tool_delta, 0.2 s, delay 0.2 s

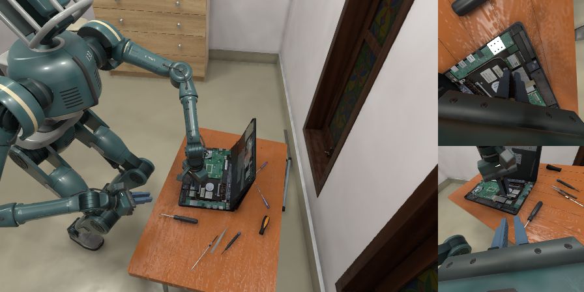R -217 936 646, 76 48 45, 51 0 -86, 14. L -47 1012 764, 1 100 0, -66 0 75, 9. Base. Camera 1069, 4 71 70, 100 -5 0

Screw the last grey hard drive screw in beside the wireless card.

R500500500 L500499502499500614491 B500500500
